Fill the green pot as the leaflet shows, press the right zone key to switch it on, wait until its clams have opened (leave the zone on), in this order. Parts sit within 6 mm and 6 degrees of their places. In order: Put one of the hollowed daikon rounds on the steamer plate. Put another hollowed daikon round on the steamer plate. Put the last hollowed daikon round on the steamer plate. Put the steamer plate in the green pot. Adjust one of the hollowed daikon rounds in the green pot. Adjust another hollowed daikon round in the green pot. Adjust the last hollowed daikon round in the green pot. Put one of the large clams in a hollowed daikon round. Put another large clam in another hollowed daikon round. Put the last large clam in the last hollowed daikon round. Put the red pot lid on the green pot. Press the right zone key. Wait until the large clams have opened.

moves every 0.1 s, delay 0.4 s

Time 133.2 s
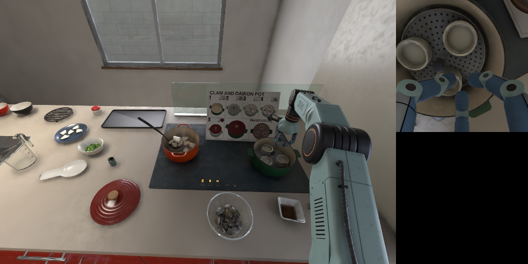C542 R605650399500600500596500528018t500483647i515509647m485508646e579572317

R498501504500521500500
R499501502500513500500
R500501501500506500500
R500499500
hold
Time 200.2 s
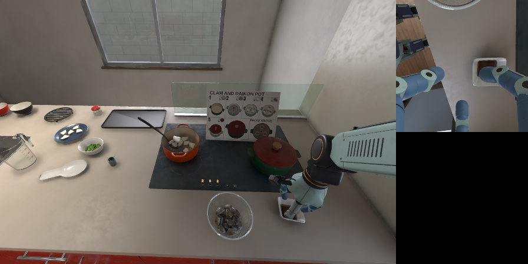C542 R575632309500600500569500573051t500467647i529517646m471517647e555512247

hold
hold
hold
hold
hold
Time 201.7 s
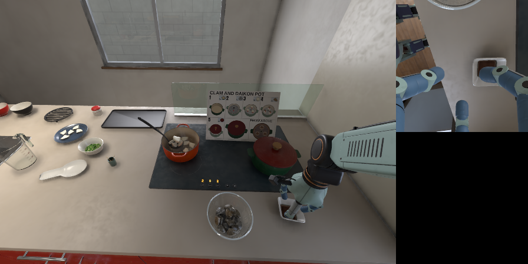C542 R575632309500600500569500573051t500467647i529517646m471517647e555512247

hold
hold
hold
hold
hold
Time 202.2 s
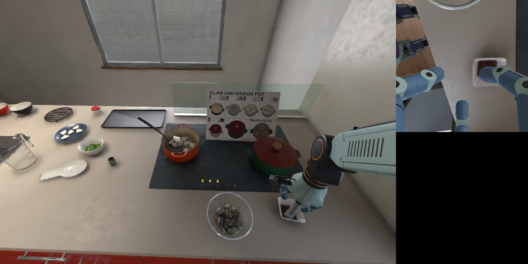C542 R575632309500600500569500573051t500467647i529517646m471517647e555512247

hold
hold
hold
hold
hold
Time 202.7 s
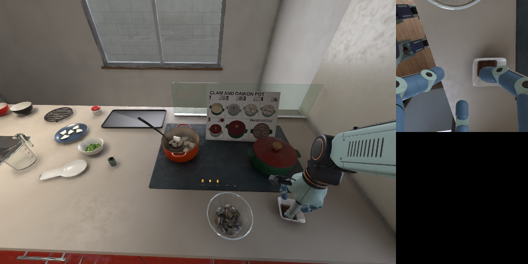C542 R575632309500600500569500573051t500467647i529517646m471517647e555512247

hold
hold
hold
hold
hold
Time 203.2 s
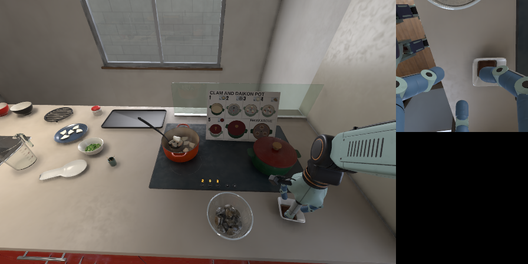C542 R575632309500600500569500573051t500467647i529517646m471517647e555512247

hold
hold
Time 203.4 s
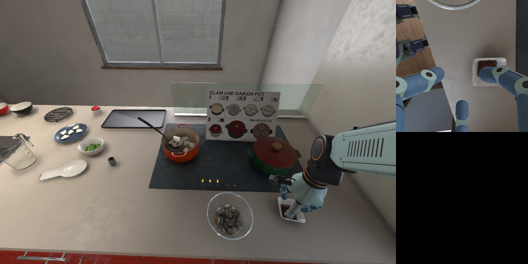C542 R575632309500600500569500573051t500467647i529517646m471517647e555512247

hold
hold
hold
hold
hold
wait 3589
done
